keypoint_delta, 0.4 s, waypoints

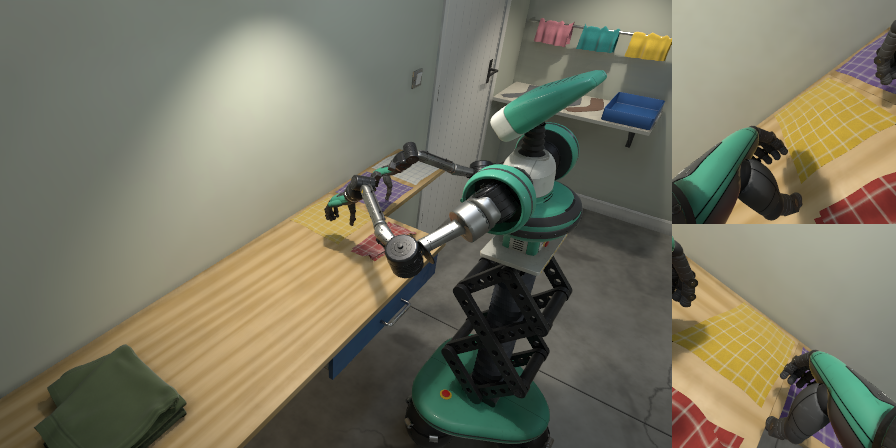R 177 953 1634, -3 100 -6, -82 1 58, 56, tips 15 11 124, 21 82 126, 4 82 126, -13 83 121, -28 85 109. L 37 954 1459, 6 100 5, 76 -1 -65, 57, tips 15 -11 124, 21 -83 126, 4 -83 126, -13 -83 122, -27 -85 109. Base. Camera 1924, 1 56 83, 100 -1 0

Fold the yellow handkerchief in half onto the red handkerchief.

R394552580500500495497499507t500500500i500499500m500499500r500499500l500500500 L391554591498500493497499505t500500500i500500500m500500500r500500500l500499500 B500500500
